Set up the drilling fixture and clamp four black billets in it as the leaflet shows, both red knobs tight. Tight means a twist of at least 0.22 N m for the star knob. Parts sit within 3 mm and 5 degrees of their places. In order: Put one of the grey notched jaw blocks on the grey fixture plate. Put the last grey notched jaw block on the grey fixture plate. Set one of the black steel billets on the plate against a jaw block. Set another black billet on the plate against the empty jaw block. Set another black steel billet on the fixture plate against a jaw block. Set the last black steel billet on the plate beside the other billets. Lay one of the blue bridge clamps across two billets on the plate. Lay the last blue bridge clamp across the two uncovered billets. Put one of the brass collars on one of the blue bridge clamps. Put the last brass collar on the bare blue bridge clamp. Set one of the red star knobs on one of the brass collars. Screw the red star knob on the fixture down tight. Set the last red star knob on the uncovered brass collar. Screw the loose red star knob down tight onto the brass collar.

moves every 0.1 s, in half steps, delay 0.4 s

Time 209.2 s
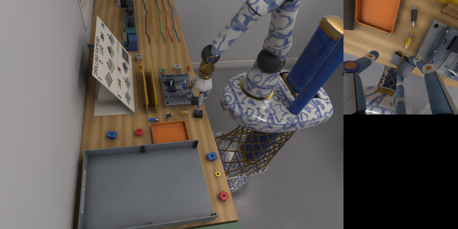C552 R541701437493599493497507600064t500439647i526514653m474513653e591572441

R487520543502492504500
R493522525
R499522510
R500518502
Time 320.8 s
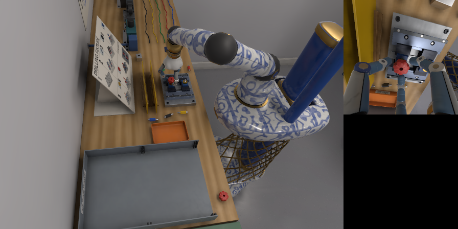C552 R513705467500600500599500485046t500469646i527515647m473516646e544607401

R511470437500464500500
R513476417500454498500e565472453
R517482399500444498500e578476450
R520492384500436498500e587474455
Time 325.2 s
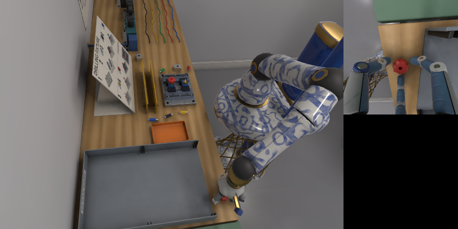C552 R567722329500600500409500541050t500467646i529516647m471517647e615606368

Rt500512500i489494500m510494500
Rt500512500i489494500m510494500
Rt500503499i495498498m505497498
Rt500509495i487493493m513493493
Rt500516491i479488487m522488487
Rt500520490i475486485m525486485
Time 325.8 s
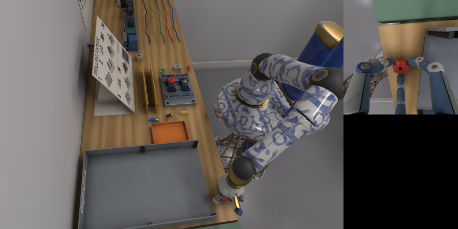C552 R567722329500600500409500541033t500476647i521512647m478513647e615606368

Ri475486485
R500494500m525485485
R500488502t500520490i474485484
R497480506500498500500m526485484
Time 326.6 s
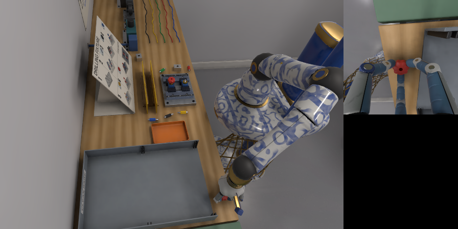C552 R566720329500600500409500541029t500478645i519511646m480511646e615605369

R473446569502464500500e487448549
R467454585502456500500e474444558
R461462598502450500500m526484484e463444562
R457476606502446500500e457452560
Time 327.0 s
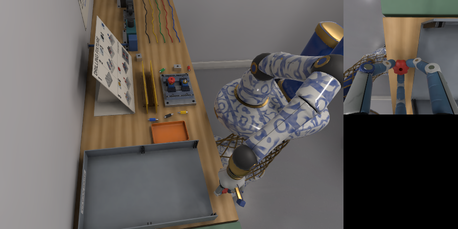C552 R564710336500600499405500530028t500478645i519511646m480512646e613595377

R456486610502442500500e453460559
R454494614502440500500e451466559
R453496618502440500500e452472555
R454498616502440500500e454478553
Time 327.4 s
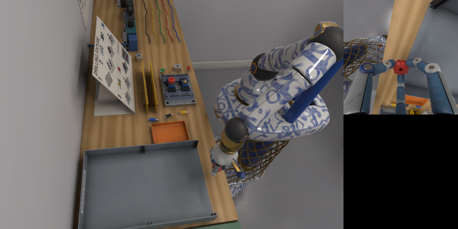C552 R556701355500600499400500496028t500478645i519511646m480512646e606583390

R456498616502440500500e456484552
R454498616502440500500e459488550
R454498616502440500500e461492546
R453498618502440500500e461496542
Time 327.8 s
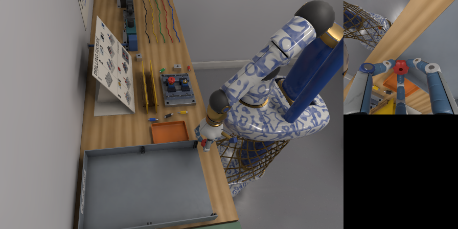C552 R546699380500600499412499452028t500478645i519511646m480511646e595576403

R457498618502440500500e462498538
R463498617502440500500e466498539
R469496617502440502500e470500539
R481496621502438502500
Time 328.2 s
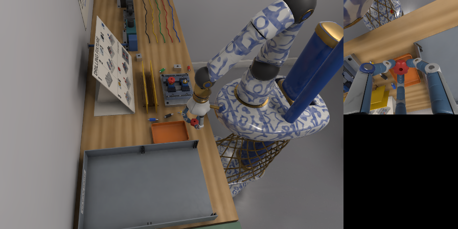C552 R537699401500600499438499422028t500478645i519511646m480511646e588574412

R491498620502440500500
R501500621502442500500
R508502617502444502500
R511504602502450502500
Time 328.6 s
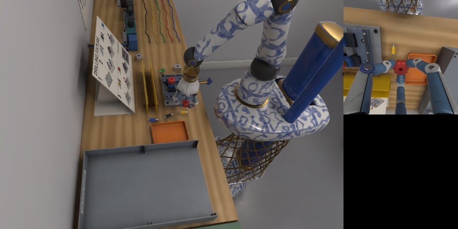C552 R528698430500600499484499401028t500478645i519511646m480511646e579573424

R513506586502458500500
R509506567502468500500
R507508549502476500500
R505508529502486500500
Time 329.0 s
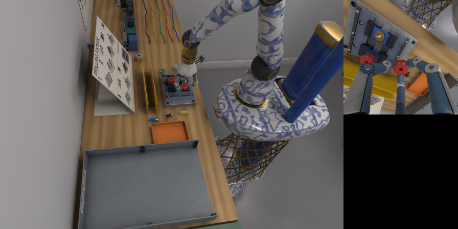C552 R528698455500600499528499404028t500478645i519511646m480511646e575574434

R503506512502494500500
R500502504
hold
R500500500
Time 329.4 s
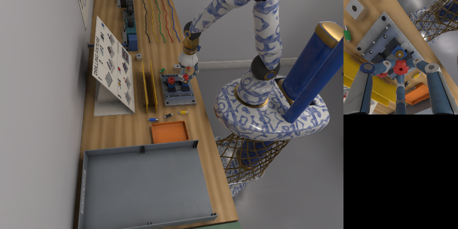C552 R530700469500600499548499413028t500478645i519511646m480511646e572575439

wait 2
R502508502
R506514503502500500500
R504514502
R502514500
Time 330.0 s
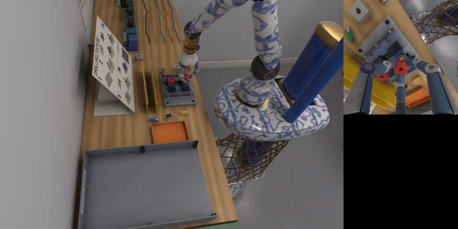C552 R530701469500600500550500413028t500478645i519511646m480511646e572575439

R500514500e491504511
R500512500e495502513
hold
hold
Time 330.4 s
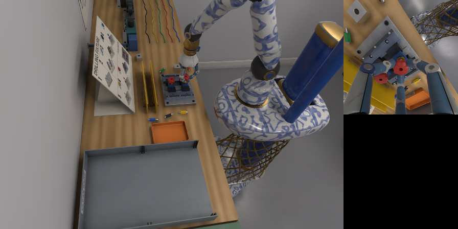C552 R531703470500600501550501413028t500478645i519511646m480511646e569576439

R500504500500548500500
R500504498500596500500
R498504498500612500500
R498504500500614500500e481510472
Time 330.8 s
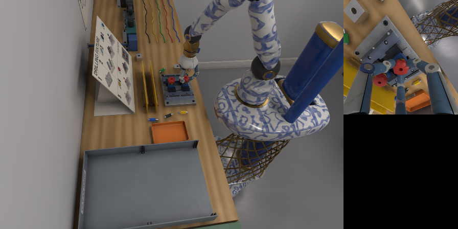C552 R531705470500600501550501413028t500478645i519511646m480511646e569576441

R498504500500614500500
R498504500500614500500
R498504500500612500500e480514466
R498504500500612500500
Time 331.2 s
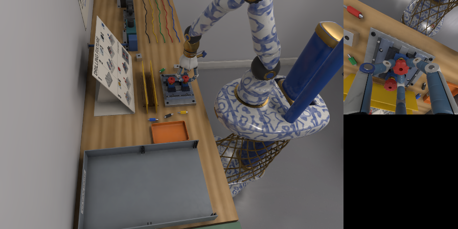C552 R531705470500600501485501401028t500478645i520510646m481512645e567577436

R498504500500614502500
R498504500500614502500e478520461
R498504500500614500500
R496504500500614500500m525483484
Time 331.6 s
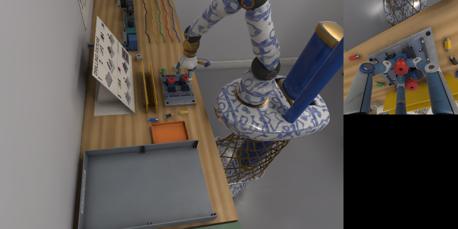C552 R531705470500600501415500447028t500478646i520510646m481512645e563580429

R498504500500614500500e474530457
R498504500500614500500
R498504500500614500500e472534457
R498504500500612502500
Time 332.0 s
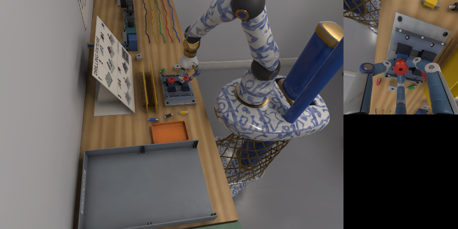C552 R531705470500600500404500529028t500478646i520510646m481511645e559584421

R498504500500612500500e476538459
R498504500500614500500
R496504500500614500500
R498504500500614500500e476544465
